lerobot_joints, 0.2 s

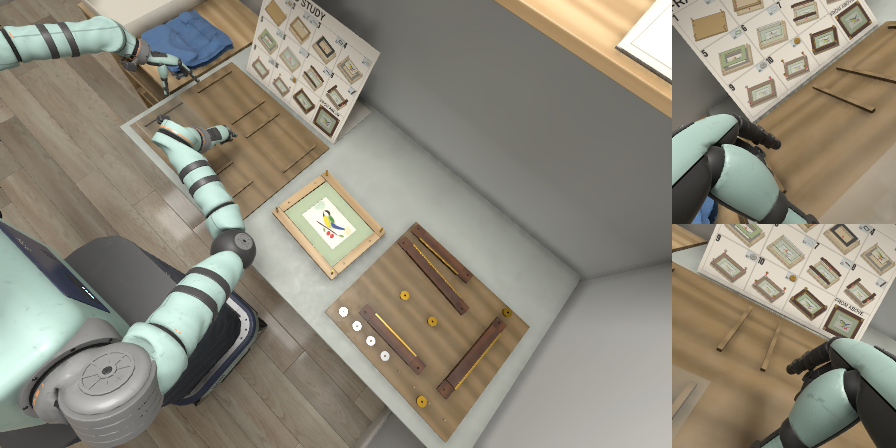R joints 67 -1 -57 74 44 -101 127, 523 156 84, 9 29 -95, 96 -27 1, 60, tips 13 -10 103, 13 88 104, 5 36 63. L joints 60 73 -67 71 131 -44 -5, 586 384 84, -7 -30 -95, -97 25 -1, 61, tips 13 11 103, 13 -89 104, 5 -36 62. Torso joints 249. Base. Camera 278 -387 871, 32 16 -93, 63 -77 8
{"right_j1.pos": 66.8, "right_j2.pos": -0.6, "right_j3.pos": -56.6, "right_j4.pos": 73.6, "right_j5.pos": 44.0, "right_j6.pos": -101.2, "right_j7.pos": 127.0, "right_grip.pos": 74, "right_thumb_x.pos": 12.9, "right_thumb_y.pos": -10.4, "right_thumb_z.pos": 103.3, "right_index_x.pos": 12.6, "right_index_y.pos": 87.8, "right_index_z.pos": 104.2, "right_middle_x.pos": 5.3, "right_middle_y.pos": 36.3, "right_middle_z.pos": 62.5, "left_j1.pos": 59.6, "left_j2.pos": 73.3, "left_j3.pos": -66.8, "left_j4.pos": 71.0, "left_j5.pos": 131.2, "left_j6.pos": -43.9, "left_j7.pos": -4.8, "left_grip.pos": 76, "left_thumb_x.pos": 12.7, "left_thumb_y.pos": 10.9, "left_thumb_z.pos": 103.1, "left_index_x.pos": 12.7, "left_index_y.pos": -88.8, "left_index_z.pos": 103.8, "left_middle_x.pos": 5.4, "left_middle_y.pos": -36.3, "left_middle_z.pos": 62.4, "t1.pos": 248.8, "forward.pos": 0.0, "left.pos": 0.0, "turn_left.pos": 0.0}

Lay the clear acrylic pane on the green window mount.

{"right_j1.pos": 66.9, "right_j2.pos": -0.7, "right_j3.pos": -56.6, "right_j4.pos": 73.3, "right_j5.pos": 44.0, "right_j6.pos": -101.0, "right_j7.pos": 126.9, "right_grip.pos": 74, "right_thumb_x.pos": 12.7, "right_thumb_y.pos": -10.5, "right_thumb_z.pos": 104.0, "right_index_x.pos": 12.6, "right_index_y.pos": 88.3, "right_index_z.pos": 104.4, "right_middle_x.pos": 4.6, "right_middle_y.pos": 36.3, "right_middle_z.pos": 62.1, "left_j1.pos": 59.5, "left_j2.pos": 73.1, "left_j3.pos": -66.6, "left_j4.pos": 70.7, "left_j5.pos": 131.4, "left_j6.pos": -44.0, "left_j7.pos": -5.0, "left_grip.pos": 75, "left_thumb_x.pos": 13.2, "left_thumb_y.pos": 10.4, "left_thumb_z.pos": 103.2, "left_index_x.pos": 13.2, "left_index_y.pos": -88.2, "left_index_z.pos": 103.7, "left_middle_x.pos": 5.4, "left_middle_y.pos": -36.3, "left_middle_z.pos": 62.9, "t1.pos": 248.8, "forward.pos": -2.0, "left.pos": -18.6, "turn_left.pos": 5.2}
